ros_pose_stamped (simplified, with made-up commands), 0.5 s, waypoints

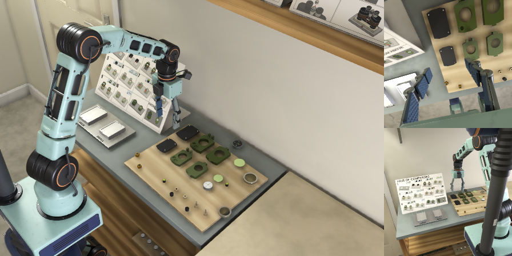R 511 60 158, -1 0 -100, 0 -100 0, 82. Base. Camera -271 -859 1147, 53 54 -65, 72 -69 2
pose: {position: {x: 0.5107, y: 0.0595, z: 0.1575}, orientation: {x: -1.000, y: -0.001, z: 0.003, w: 0.001}}
gripper: {position: 0.0816}
base: {forward: 0.0000, left: 0.0000, turn_left: 0.000}

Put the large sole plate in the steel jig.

pose: {position: {x: 0.6180, y: 0.0602, z: 0.0764}, orientation: {x: -1.000, y: -0.001, z: -0.002, w: -0.001}}
base: {forward: -0.0001, left: -0.0001, turn_left: 0.000}
